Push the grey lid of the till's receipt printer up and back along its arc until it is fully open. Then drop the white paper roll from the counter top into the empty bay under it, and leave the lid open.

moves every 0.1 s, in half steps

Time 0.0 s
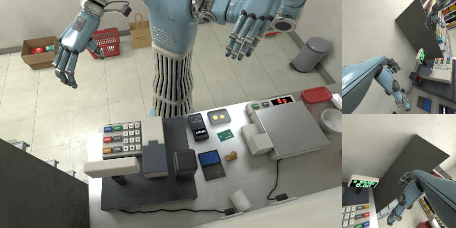C561 R435622361500600500448500415108t516523626i525655627m507655627r489656622l472656603e415606452 L553605376500600500552500585108t516477626i525345627m507345627r489344622l472344603e610621428

hold
R500502502 L500502502
R500508502e499502504 L500508502e497512494
R498518500e499506506 L500518500e495524489
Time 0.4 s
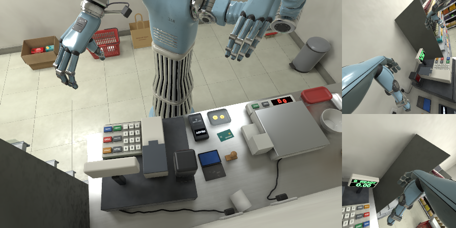C561 R435624362500600500448500415108t516523626i525655627m507655627r489656622l472656603e414606452 L553607376500600500552500585108t516477626i525345627m507345627r489344622l472344603e610622427

R498526500e499516504 L500526500e495532489
R500534500e499524504 L498534500e495538489
R500542502e497532504 L498542500e495546489
R500548502e496536503 L500548500e497552490
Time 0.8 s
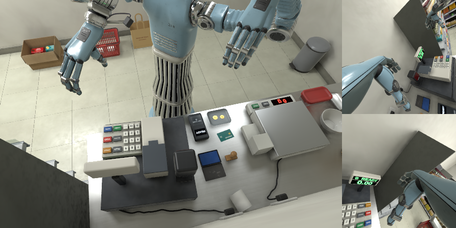C561 R435632362500600500448500415108t516523626i525655627m507655627r489656622l472656603e414612453 L552615376500600500552500585108t516477626i525345627m507345627r489344622l472344603e609631425

R500546500e496536501 L500546502e497550492
R500542500e498534502 L500540502e497544492
R498538500e498534500 L500538500e495540491
R498536502e498534500 L498536500e495538493
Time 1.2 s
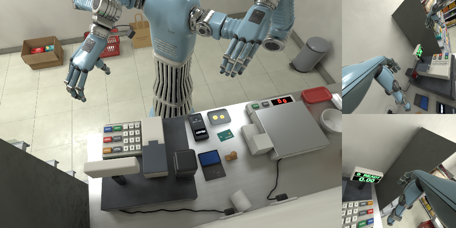C561 R435642361500600500448500415108t516523626i525655627m507655627r489656622l472656603e413619453 L553625376500600500552500585108t516477626i525345627m507345627r489344622l472344603e608641423

R498540502e498536500 L498540500e495544493
R500544502e498538500 L500544502e495548491
R500544500e498540498 L500544502e495548489
R500540500e498538498 L500540500e495542491
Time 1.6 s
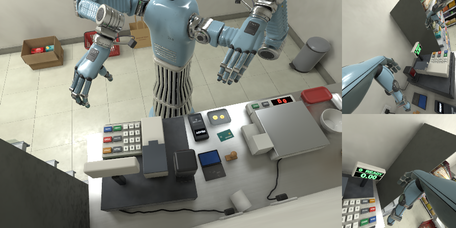C561 R435651361500600500448500415108t516523626i525655627m507655627r489656622l472656603e413628453 L552634376500600500552500585108t516477626i525345627m507345627r489344622l472344603e607652421

R500542500e496538497 L500540500e495544491
R500540500e496538497 L500540502e493542489
R500538500e496536497 L498538500e493540489
R500536502e496534497 L498536500e495538491
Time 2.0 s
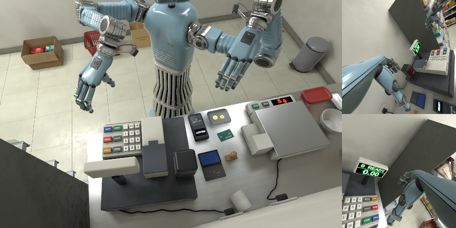C561 R435660361500600500448500415108t516523626i525655627m507655627r489656622l472656603e412636453 L552643375500600500552500585108t516477626i525345627m507345627r489344622l472344603e606661419

R498536502e496534497 L500536502e495538491
R498538502e496534497 L500536502e493540491
R500540500e496538497 L498540500e493542489
R500540500e497540496 L500542500e493544489
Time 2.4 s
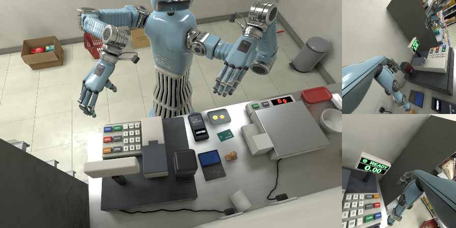C561 R435669361500600500448500415108t516523626i525655627m507655627r489656622l472656603e411644452 L552652375500600500552500585108t516477626i525345627m507345627r489344622l472344603e605671417

R500542500e495540495 L500542500e492546487
R500542502e495540495 L500540502e492544487
R500542502e495540495 L500540502e492544487
R500542502e495540495 L500542502e493544489
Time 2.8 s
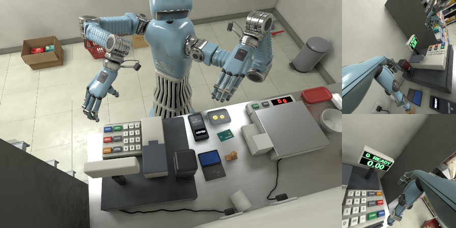C561 R435678361500600500448500415108t516523626i525655627m507655627r489656622l472656603e409653452 L552661375500600500552500585108t516477626i525345627m507345627r489344622l472344603e603681414

R500540500e495540495 L500542500e497542494
R500542502e493540495 L500544502e498542498
R500540502e493538495 L500540502e500538500
R500532502e495532495 L500532502e500532500
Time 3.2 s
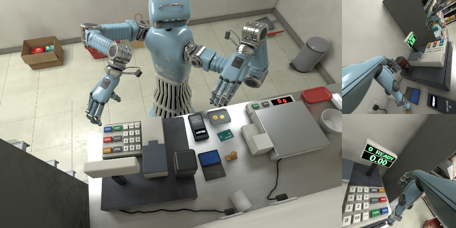C561 R435687361500600500448500415108t516523626i525655627m507655627r489656622l472656603e408662451 L552670376500600500552500585108t516477626i525345627m507345627r489344622l472344603e603691413

R502522502e499526496 L500524502e498524500
R502514502e498518498 L502516502e496518499
L502506502
hold
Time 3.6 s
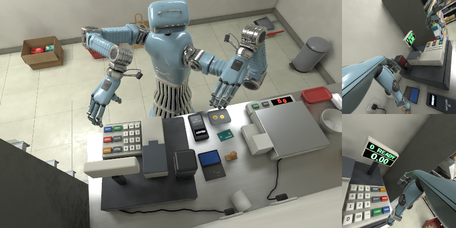C561 R435689361500600500448500415108t516523626i525655627m507655627r489656622l472656603e407666450 L553673376500600500552500585108t516477626i525345627m507345627r489344622l472344603e603694413

R499500504
hold
hold
hold
Rt511508502i500506498m500503500
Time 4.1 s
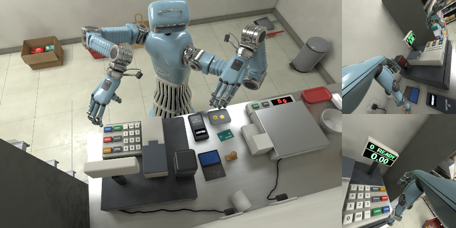C561 R435690362500600500448500415108t516523626i525655627m507655627r489656622l472656603e407666450 L553673376500600500552500585108t516477626i525345627m507345627r489344622l472344603e603694413

Rt542533498i501519490m500512498r499508498l499501499
Rt561564478i502532480m499540488r498520493l495506494
Rt549585452i503534474m498550477r494540477l489514484
Rt504586437i503530470m498543471r493537474l487516480
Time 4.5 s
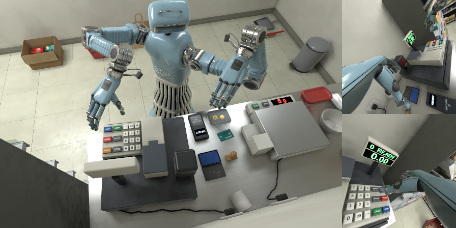C561 R435690362500600500448500415093t579581608i527687609m506694617r486678614l468660600e407666450 L553673376500600500552500585108t516477626i525345627m507345627r489344622l472344603e603694413

Rt480558453i502517479m499523477r494527475l488515479
Rt478527479m500511486r497512485
Rt490507496i500502496l496506490
Rt493504498i500501498
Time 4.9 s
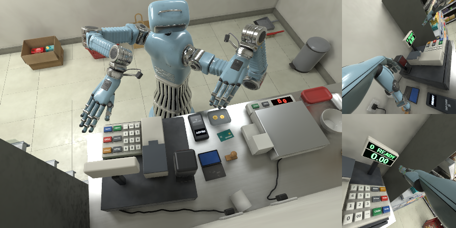C561 R435690362500600500448500415057t562638562i529704588m505718592r480706589l457673582e407666450 L553673376500600500552500585108t516477626i525345627m507345627r489344622l472344603e603694413

R511508506498494500500t495503498m500501497 L504510488498502498500
R526518514498488500500l499502496 L508522473495506495500t500499500i500502500m500501500r500501500l500501501e511518511
R543532522496482501500m500502496l499502496 L515538451491508493500t500498500e516534516
R559542530494474501500m500501497 L521552436487510490500i500502500m500502500r500502500
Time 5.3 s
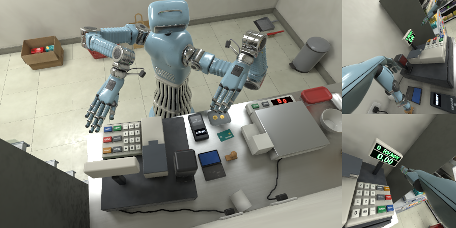C561 R440694364499600498455498411054t558641560i529704587m505717594r480706588l456675578e405668451 L554678370503600496556501583108t516476626i525346627m507345627r489345622l472345604e604698415

R566550533496470501500m500501497 L524560426485512488500t500497501i500502501r500502500
R570554535496468499500t501500500m500502497l500501497 L524564423486514486500t500498500i500502500m500502500r500502500l500501501
R572556538494468499500m500502495 L525566421486514486500t500497500m500501500r500502500
R572556538494468501500 L525564421485512488500t500500499m500502500r500502500
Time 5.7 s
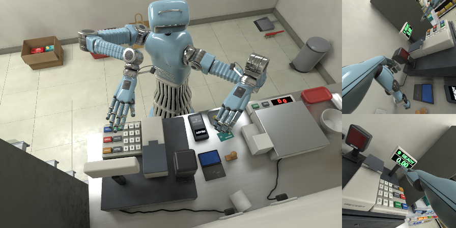C561 R456705372499600492477492403054t559640560i529704587m505717594r480706588l456676577e400673453 L560691352512598486564503577108t516473627i525349628m506347627r489347622l472346605e606708416

R572556538496466501500t498501500l500501498 L525564421483512488500t500498501i500503501m500502501l500501501
R572556536496466499500t499500500 L525564421484514486500t500499500i500502500m500502500r500502500
R567556531496470499500m500503495 L525564421484514486500t500497500m500501500
R559554524496474499500t498501500l499501498 L525564421483514488500t500500499i500501499m500502499r500502500l500501501
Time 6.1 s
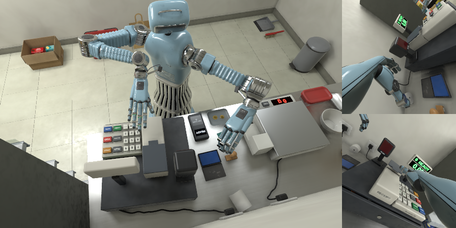C561 R471717379500599488501488401054t559640560i529704587m505716596r480706588l456675578e399680451 L566705334520595474572504569104t516471627i525351628m506350627r489349622l472347605e606715417

R547548508498480500500t498501500m500503495l499501498 L523566420483514488500t500499500m500502500r500502500l500499499
R531542494498486500500m500502495l499501497 L525566421483512488500t500499501i500502500m500503500r500503500l500502501
R516536486t501500500l500501497 L525564421483512488500t500497500m500501500r500502500l500502500
R507528481500498498500 L525564421484514486500t500500501i500502500m500502500r500502500l500501499
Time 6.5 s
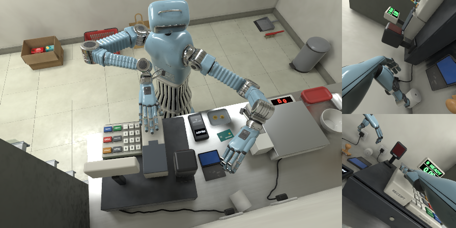C561 R479727379501599486512486402054t558640560i529704587m505718593r480706588l455675578e400687447 L572719316525589462579504561101t516470627i525353627m506352627r489352622l473352609e603720414

R502516486m500501497l500502497 L525564421484514486500t500499501m500502500l500499497
Rm500501498 L525564421483512488500t500498502i500501500m500501500r500502500l499499497
R500500500m500502496l499502496 L522560424483512488500t500493502i500504501m500502500
Rt499500500 L521556430485512488500t500499500i500502500m500502500l499500498
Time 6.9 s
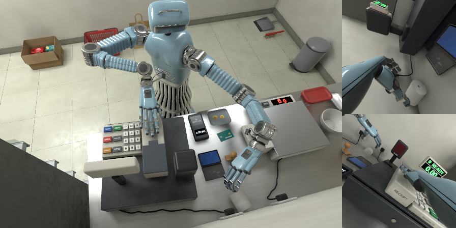C561 R479729377502599486512486402054t559640560i529704587m505716596r480706588l455677575e401689446 L578733298529582450585502552097t516467629i525355627m506354627r489354622l472352607e597722406

Rt498500500 L516544444489510490500t500499499i500501500m500501500r500501500
L511530461491506493500t500498500i500502500m500502500
L505514478t500499498i500499500m500501500
Rl500499501 Lt500499499
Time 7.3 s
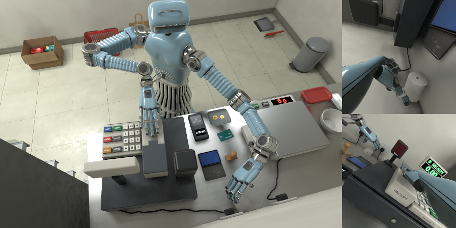C561 R479729376502599486512486402054t557640560i529704587m505716595r480706588l455677575e401689446 L581740289530577444588500547092t516465628i525357628m506356627r489355622l472352606e591724399

Rt500501500 Lt500501498
Rl500499501
hold
Rl500500501
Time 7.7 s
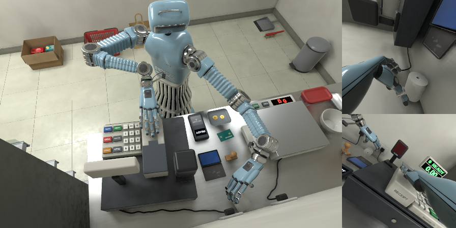C561 R479729377502599486512486402053t557641560i529704587m505716595r480706588l455676576e401689446 L581740289531577444588500548094t516466627i525356628m506356627r489355622l472352606e591724399

hold
L502498502
hold
hold
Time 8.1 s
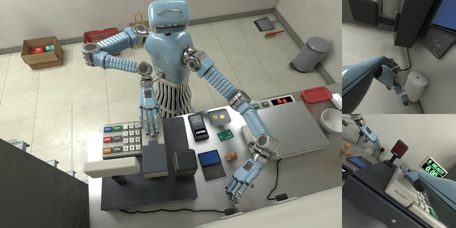C561 R479729377502599486512486402053t557641560i529704587m505716595r480706588l455676577e401689446 L581740289531577444588500548094t516466626i525356628m506356627r489355622l472352606e591724399

hold
R499500490
R501502480
R501504476
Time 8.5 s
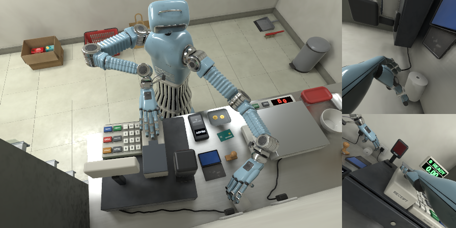C561 R479729374502599486512486402053t557641560i529704587m505716595r480706588l455676577e401689445 L581740289531577444588500548094t516466626i525356628m506356627r489355622l472352606e591724399

R503502476
R501500478
R501498480
R502486488
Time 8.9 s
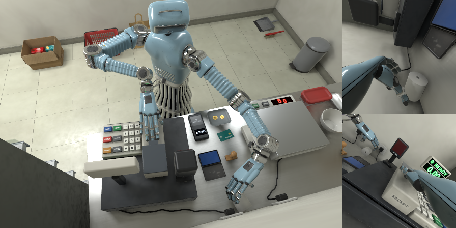C561 R480729369502599487512487402053t557641560i529704587m505716595r480706588l455676577e403690443 L581740289531577444588500548094t516466626i525356628m506356627r489355622l472352606e591724399

R501474494
R501462492r500500499
R504456484
R509448477
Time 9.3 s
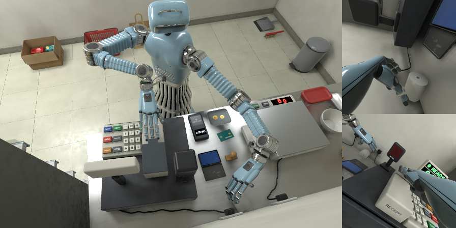C561 R480721366502599487512486402053t557641560i529704587m505716595r479706587l455676577e405685443 L581740289531577444588500548094t516466626i525356628m506356627r489355622l472352606e591724399

R516442472r501500500
R521436460
R527436451m500502495 L500500500
R528440443498498502500
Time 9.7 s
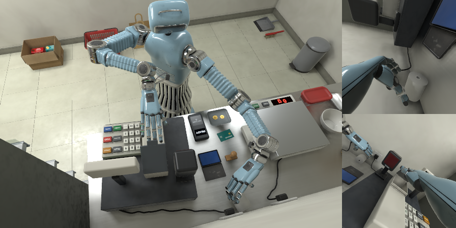C561 R485707356502599487512487402053t557641560i529704587m505715597r480706587l455676577e413678439 L581740289531577444588500548094t516466626i525356628m506356627r489355622l472352606e591724399

R526444439m500502494
R521456434m500503492
R515468431m500503491
R511482435m500503490 L500500502
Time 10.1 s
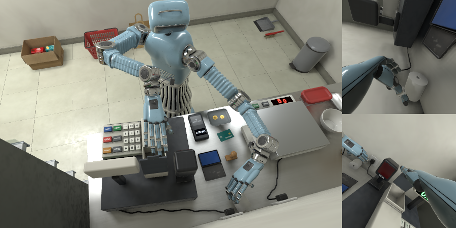C561 R490699342502599487513487402054t557641560i529704587m505717593r480706587l455676577e425674434 L581740289531577444588500548094t516466626i525356628m506356627r489355622l472352606e591724399

R505490444m500502492 L500498502
R504498458m500501496
R502500468m500500502
R501500474m500500503
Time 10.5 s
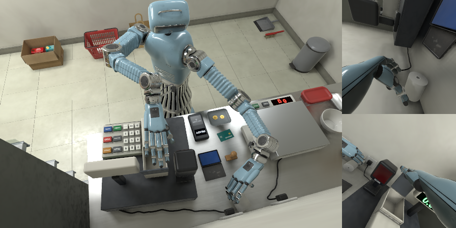C561 R491698333502599487513487402054t557641560i529704587m505718589r480706587l455676577e433675430 L581740289531577444588500548094t516466626i525356628m506356627r489355622l472352606e591724399

R501502480m500500503
R499502490
hold
hold
hold
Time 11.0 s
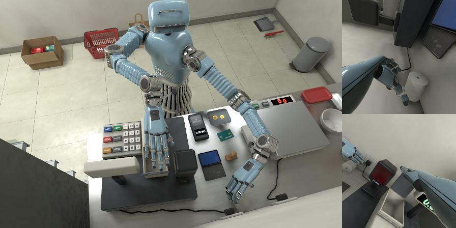C561 R491699331502599486513486402054t557641560i529704587m505718591r480706587l455676577e435676429 L581740289531577444588500548094t516466626i525356628m506356627r489355622l472352606e591724399

hold
R500498500
hold
R500498502
hold
R498498502
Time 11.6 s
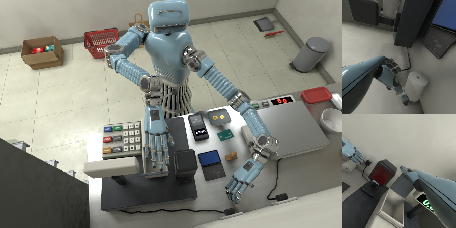C561 R491698331502599486513486402054t557641560i529704587m505718591r480706587l455676577e435676429 L581740289531577444588500548094t516466626i525356628m506356627r489355622l472352606e591724399

hold
R498498512 L500510498
R496494532 L503526492500502500500
R485488550 L504542486
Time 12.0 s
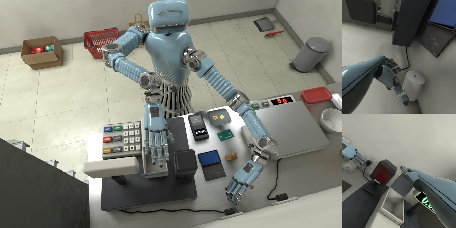C561 R490698335502599485513485402054t557641560i529704587m505718591r480706587l455676577e433675430 L582744287530577443588500547094t516466626i525356628m506356627r489355622l472352606e590724398

R469480565 L507552481
R450474570 L509550481
R435468566 L506542485
R427466561 L506532487498500498500
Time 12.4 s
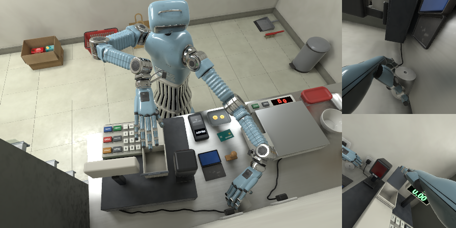C561 R479692349502599485513484402054t557641560i529704587m505718591r480706587l455676577e418672439 L583755283530577443588500547094t516466626i525356628m506356627r489355622l472352606e584726394

R423464560 L506528489
R423464560 L505520493t500488501i500511500m500512500r500512500l500512500
R423464560 L503508496
R424464558 Lt500488501i500511500m500512500r500512500l500511500
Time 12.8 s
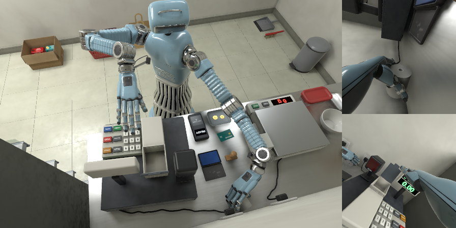C561 R462684362502599485513485402054t557641560i529704587m505718591r480706587l455676577e403670451 L584758282530576443589500547074t517456628i525365628m506365627r489366622l472363606e581725391

R424464558 Lt499500500i500511500m500501500r500512500l500511500
R424464558 Lt499500500i500499500r500504500l500504500
R423464560 Lt500496500i500501500m500501500r500501500
R425464561 Lt500489501i500501500m500503500r500501500
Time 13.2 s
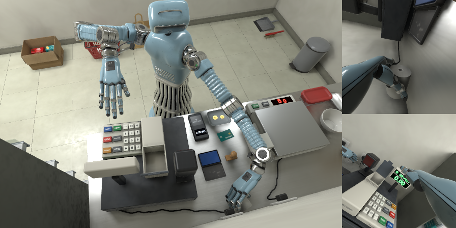C561 R446676374502599485513485402054t557641560i529704587m505718591r480706587l455676577e393670465 L584758282530576443588500547072t516455628i525367628m506366627r489369622l472369606e581725391

R426462559 Lt500488501i500506500m500504500r500501500
R424462558
R424464558 Lt500491500i499508500m500506500r500502500l500501500
R424464558 L500498502
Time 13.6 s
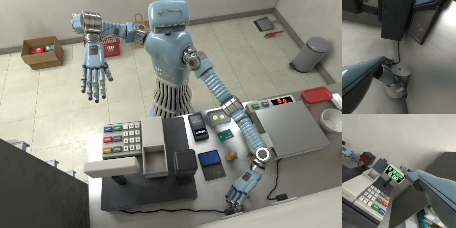C561 R430668387502599485513485402054t557641560i529704587m505718591r480706587l455676577e387670480 L584758282530576443588500547066t517450628i525368627m506366627r488369622l472369606e581725391

R426464557 Li499508500m500506500
R435468552 Lr500503500
R448474542
R466482528
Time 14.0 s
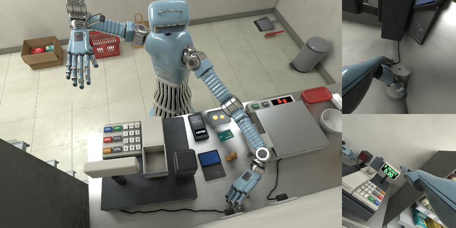C561 R417662397502599485513485402054t557641560i529704587m505718591r480706587l455676577e384671490 L584758282530576443588500547066t517450628i525368627m506367627r488369622l472369606e581726392

R484492512
hold
hold
L499478504
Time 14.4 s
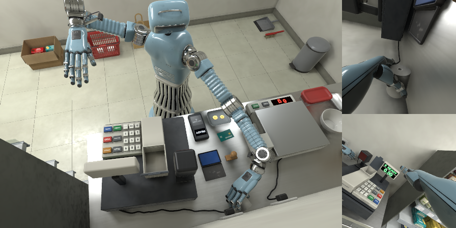C561 R416662397502599486513486402054t557641560i529704587m505718591r480706587l455676577e384671491 L584758282530576443588500547066t517450628i525368627m506367627r488369622l472369606e581726392

L499454510
L500436514
L500428516
L498414518500498500500
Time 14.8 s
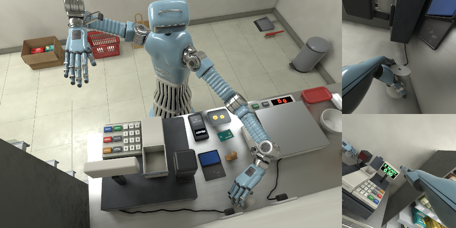C561 R416662397502599486513486402054t557641560i529704587m505718591r480706587l455676577e384671491 L584744285531576443588500547066t517450628i525368627m506367627r488370622l472369606e586723394

L489406523502494500500e534464521
L473402523502488500500
L455404520502482500500
L443406519502480498500
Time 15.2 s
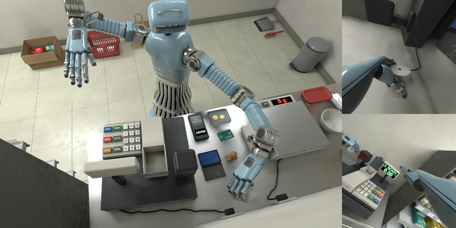C561 R416662397502599486513486402054t557641560i529704587m505718591r480706587l455676577e384671491 L577723289538577448582498557066t517450628i525368627m506367627r488370622l472369606e592715399

L439408518502478498500
L439408518502478500500
L439408518502478500500
L439408518502478500500
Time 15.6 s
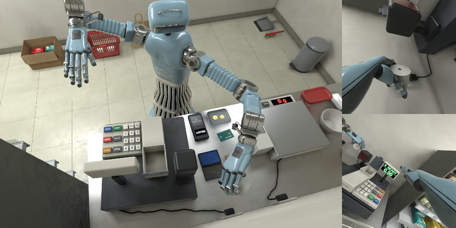C561 R416662398502599486513486402054t557641560i529704587m505718591r480706587l455676577e384671491 L564703293547577457571495570066t517450628i525368627m506367627r488370622l472369606e592702398

L439408516502478500500
L441408516502480500500
L437410518502480500500
L428422525502478500500
